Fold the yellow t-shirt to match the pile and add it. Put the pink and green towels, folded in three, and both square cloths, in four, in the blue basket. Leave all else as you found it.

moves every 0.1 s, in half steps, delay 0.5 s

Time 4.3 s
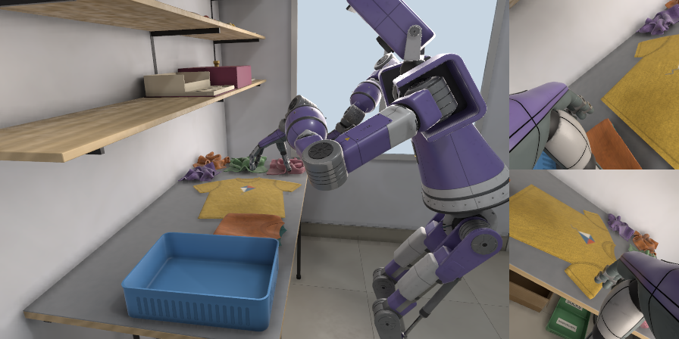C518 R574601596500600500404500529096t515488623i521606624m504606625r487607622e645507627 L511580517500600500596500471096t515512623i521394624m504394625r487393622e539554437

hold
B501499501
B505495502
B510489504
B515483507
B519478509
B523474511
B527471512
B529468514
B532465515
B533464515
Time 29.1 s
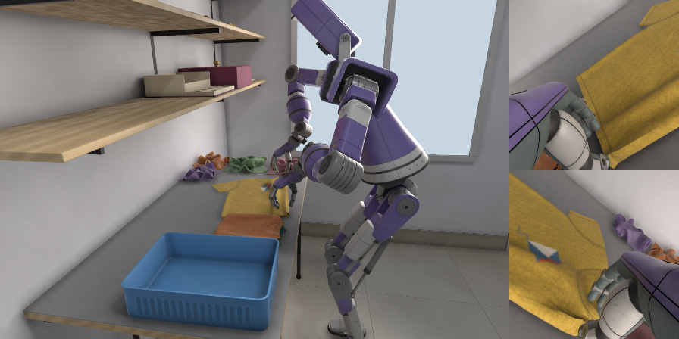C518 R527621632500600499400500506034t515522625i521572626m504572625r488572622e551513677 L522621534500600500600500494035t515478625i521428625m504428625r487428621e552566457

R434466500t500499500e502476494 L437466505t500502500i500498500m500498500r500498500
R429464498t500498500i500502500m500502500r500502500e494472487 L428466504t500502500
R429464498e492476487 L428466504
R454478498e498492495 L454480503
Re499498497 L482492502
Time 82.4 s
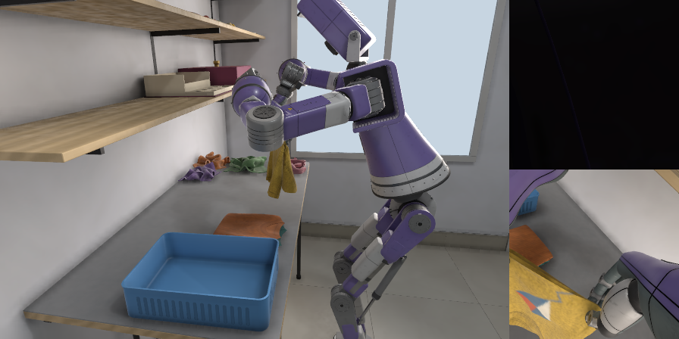C518 R518560559517598501402518492002t514541622i520559625m504559625r488554622e550512635 L521560521499600500400499492001t518459623i520441625m504443625r488447622e503535455

B491540477
B491539477
B492538477
Ri499488495 B492537478
B492537479
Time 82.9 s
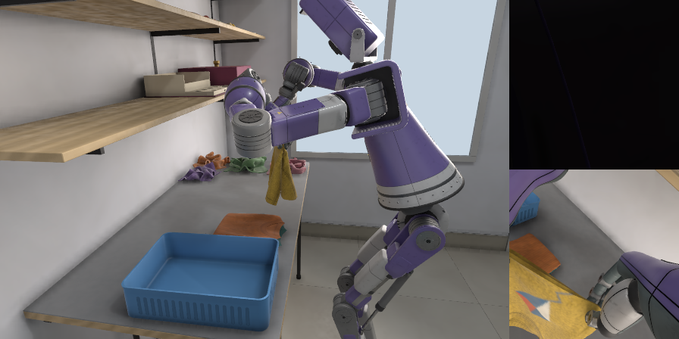C518 R519560545518598500402518501003t514541622i521558625m504559625r488554622e557512617 L518560506499600500400499501001t518459623i520441625m504443625r488447622e495535442

B493535480
B493532481
B493530482
B494529483
B494527485
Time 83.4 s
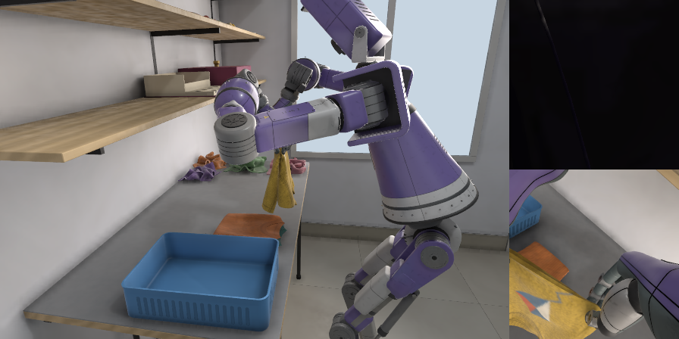C518 R519560531517598498402518509002t514541623i521558625m505559625r488553622e563512600 L515560492500600500400499510001t518459623i520441625m504443625r488447622e487535430

B495523486
B495521487
B496517490
B497514492
B498511493
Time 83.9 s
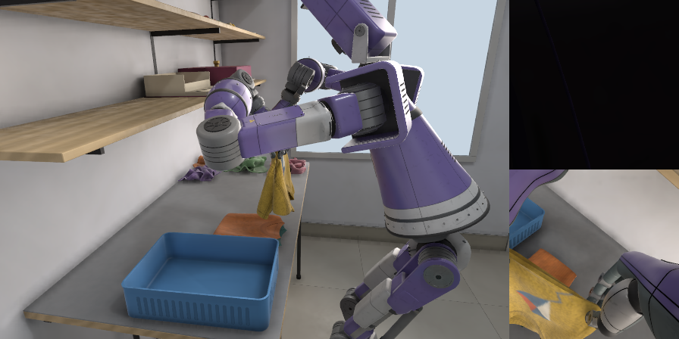C518 R518560519517598497403518515002t513541623i522558625m505559625r488553622e567512586 L512560481500600500401499516001t518458623i520441625m504443625r488447622e479535422

B498508495
B498505497
hold
hold
hold
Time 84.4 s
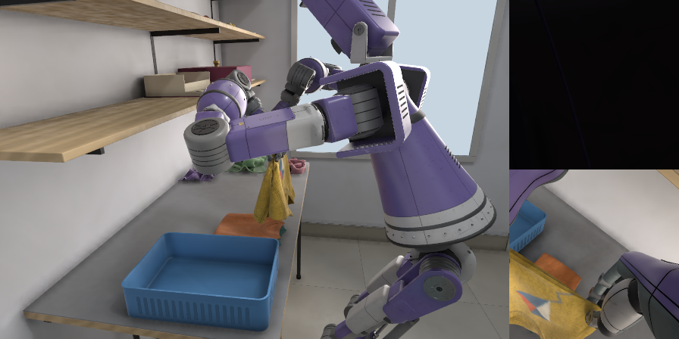C518 R517560514517598497403518519002t513541623i522558625m505559625r488553622e568512578 L509560476500600500402499520001t518458623i520441625m504443625r488447622e475535417

hold
hold
hold
hold
hold
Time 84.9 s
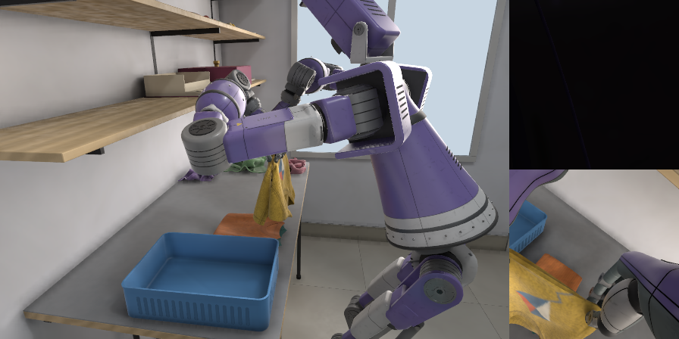C518 R517560513517598496404518520002t513541623i522558625m505559625r488553622e569512577 L509560475500600500402499520001t518458623i520441625m504443625r488447622e474535416

hold
hold
hold
hold
hold
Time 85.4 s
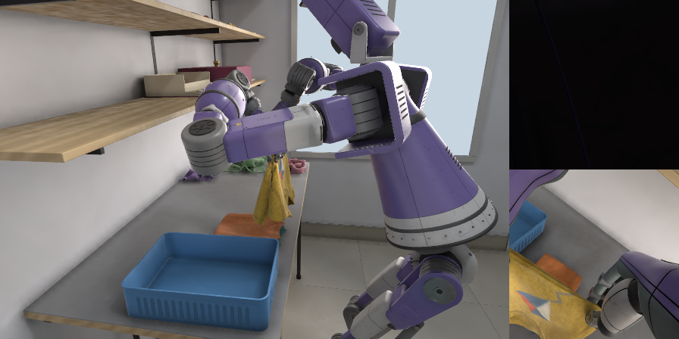C518 R517560513517598496404518520002t513541623i522558625m505559625r488553622e569512577 L509560475500600500402499520001t518458623i520441625m504443625r488447622e474535416

hold
hold
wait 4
R513514498499500497500 L513514498
R525530496498500493500 L527528497
R529536496498500493500 L529536496
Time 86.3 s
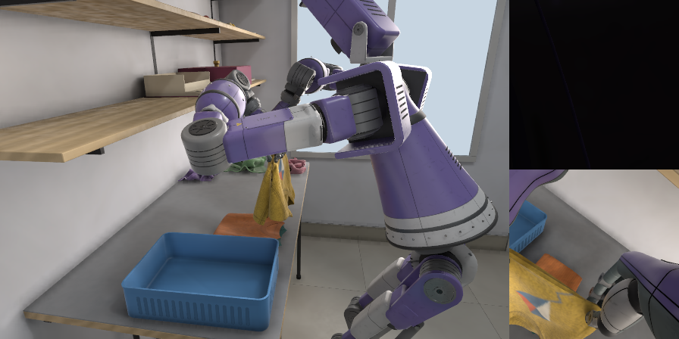C518 R517560513517598496404518520002t513541623i522558625m505559625r488553622e569512577 L509560475500600500402499520001t518458623i520441625m504443625r488447622e474535416

R525534496500500494500 L525534496
R522532497499500496500 L522532497
R520532499499500496500 L520532497
R515532499499500496500 L518532498
R514534497499500496500 L514532497
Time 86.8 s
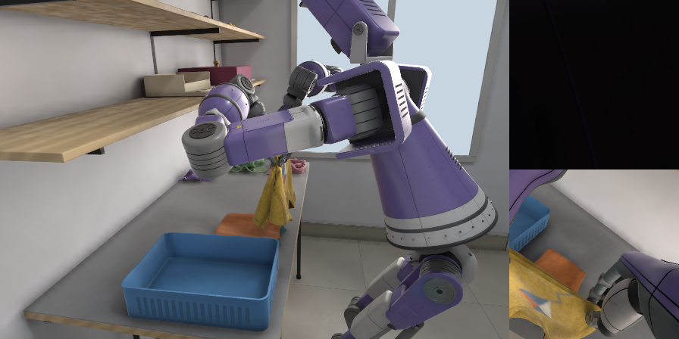C518 R521565512521598496404521519002t513541623i522558625m505559625r488553622e569515577 L513565475499600500402499520001t518458623i520441625m504443625r488447622e475538416

R510530497499500497500 L510530497
R507526498 L507526498
R500518500 L500518500
R490510503 L491510501
R482506504501500503500 L480506503
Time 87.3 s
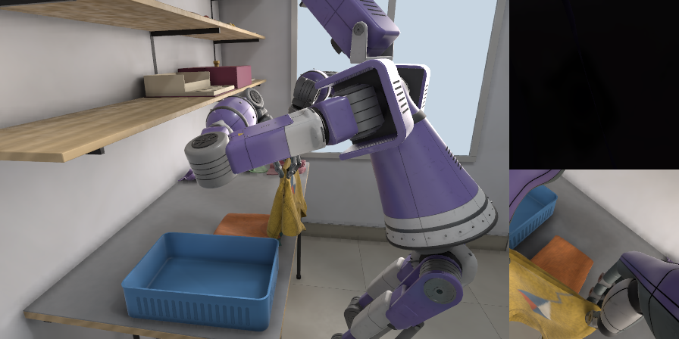C518 R526574512525597495405525519002t513541623i521558625m505559625r488553622e570520578 L518574474499600500402499520001t518458623i520441625m504443625r488447622e476543415

R473506505501500504500e494498498 L473506505
R468504508501500504500 L468504508
R465504509501500504500 L463504508
R466506507501500504500 L463506508500500500500e498492499
R466508507501500504500 L466508507
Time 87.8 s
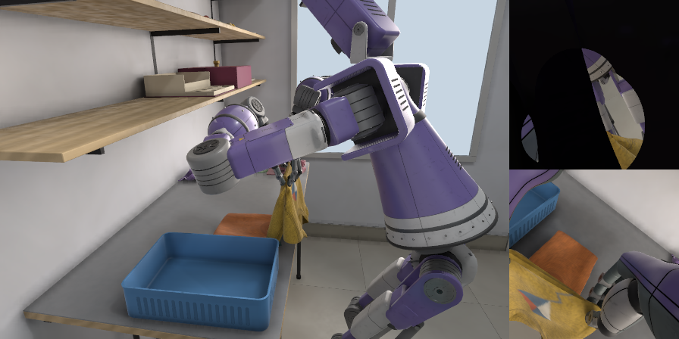C518 R526578512525597495405525519002t513541623i521558625m505559625r488553622e570523578 L518578474500600500402500520001t518458623i520441625m504443625r488447622e477545414

R468508506501500504500 L468508506
R472510507 L473510505
R474514508501502503500 L475512506
R473516505 L473516505
R473518505501500503500 L473518505
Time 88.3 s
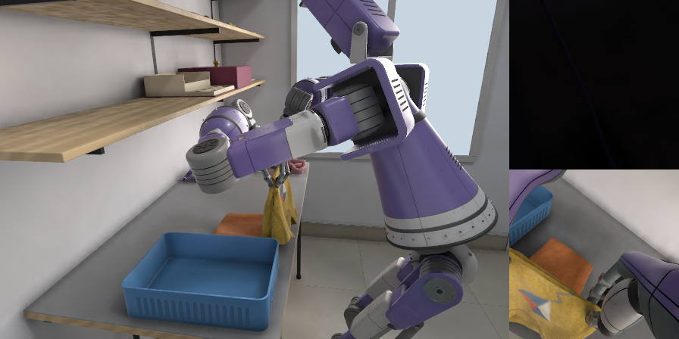C518 R516580514521598496404521519002t513541623i521558625m505559625r488553622e568524577 L508580476500600500402500520001t518458623i520441625m504443625r488447622e477544414

R472520507 L473520505
R475522506501500503500 L472522507
R473522505 L472522507
R473524505499500502500 L473524505
R475524506499500502500 L475524504
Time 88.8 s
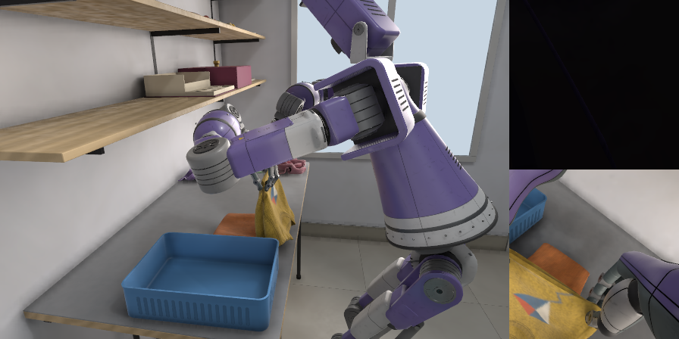C518 R508583515519598496404519520002t513541623i521558625m505559625r488553622e565526575 L501583477500600500402500520001t518458623i520441625m504443625r488447622e477545415

R486516503 L484516503
R495504502
hold
hold
hold
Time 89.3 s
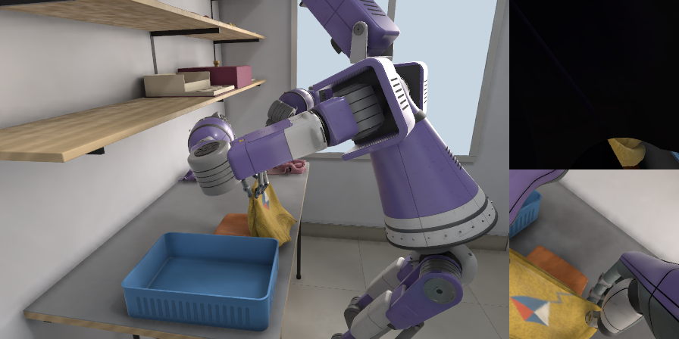C518 R501590517518598496404518520002t513541623i522558625m505559625r488553622e563530574 L493590479500600500402500520001t518458623i520441625m504443625r488447622e477547416

hold
L500498500
hold
hold
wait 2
R507484498e501484503 L506484500
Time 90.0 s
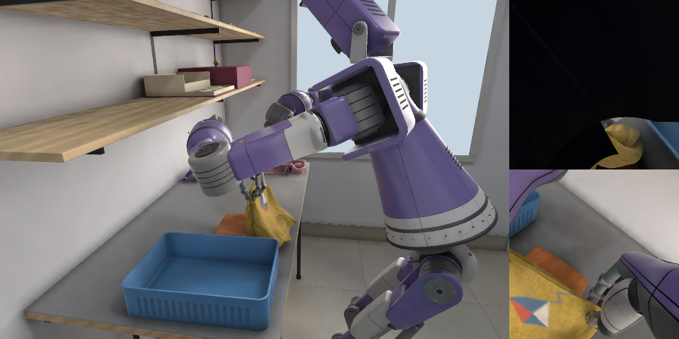C518 R500590517517598496404518520002t513541623i522558625m505559625r488553622e562530574 L493590479500600500402500520001t518458623i520441625m504443625r488447622e477547416

R512468496501500503500 L511468498
R516460497 L516460497
R518462498 L516462497
R518462498 L516462497
R518464496 L518464496499500497500e494480498
R517466495 L518466496
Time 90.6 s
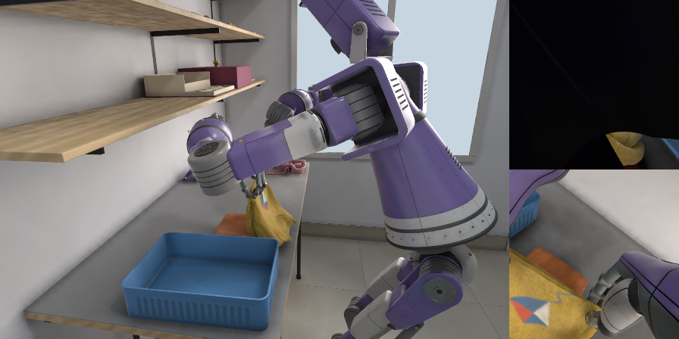C518 R501587516517599497403517520002t513541623i521558625m505559625r488553622e563528574 L494587479500600500402500520001t518458623i520441625m504443625r488447622e477546416

R518466496 L518466496
R520466497 L520466497
R520466497 L520468497
R521468495e508474503 L521468495
R523468495 L523468495
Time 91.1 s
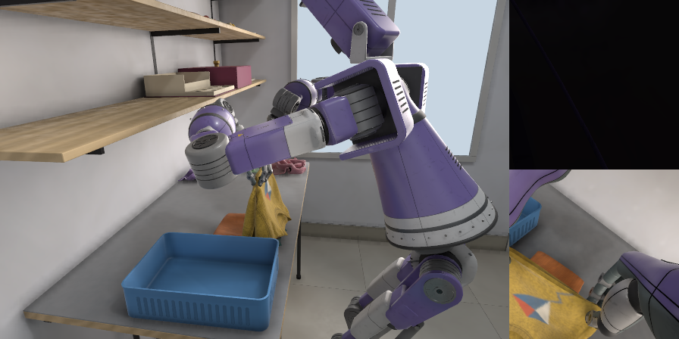C518 R506577516516599497403516520002t513541623i522558625m505559625r488553622e565523576 L499577478500600500402500520001t518458623i520441625m504443625r488447622e476542416

R525470496 L524470494
R523474495 L523474495
R514484497 L514482497
hold
R500500500
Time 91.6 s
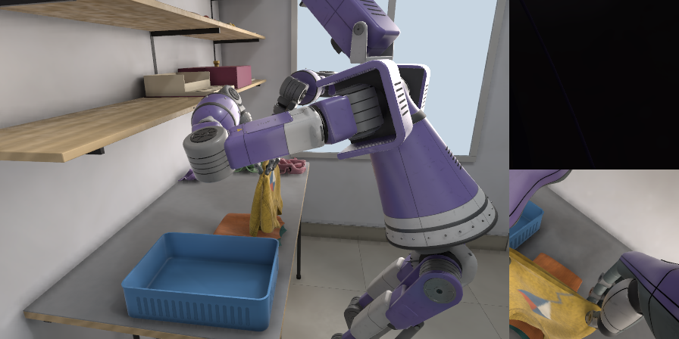C518 R512568514516599497403516520002t513541623i522558625m505559625r488553622e567517577 L504568477500600500402500520001t518458623i520441625m504443625r488447622e475539416

hold
hold
B500499500
B501497500
B502493500
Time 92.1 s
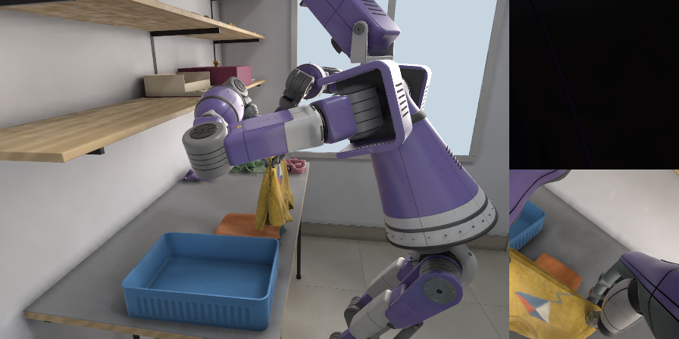C518 R515565514516599497403517520002t513541623i522558625m505559625r488553622e568515577 L507564476500600500402501520001t518458623i520441625m504443625r488447622e475537417

B504488500
B505483500
B506479500
B507475501
B508472501
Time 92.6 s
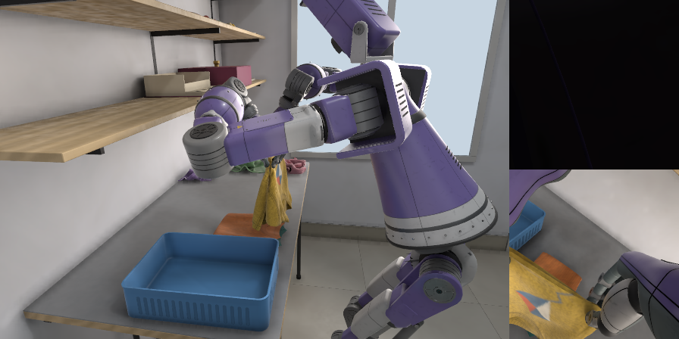C518 R515565515516599497403517520002t513541623i522558625m505559625r488553622e569515578 L508564477501600500402501520001t518458623i520441625m504443625r488447622e475537418

B509468500
B510467500
B511464501
B511463501
B511463500
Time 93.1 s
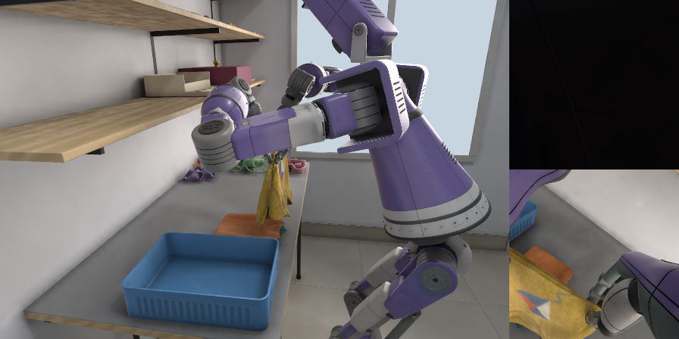C518 R519565526516599497403517520002t513541623i522558625m505559625r488553622e572515590 L511564489501600500402501520001t518458623i520441625m504443625r488447622e479537429

B511462500
B511462501
B511463501
B510465500
B509467500
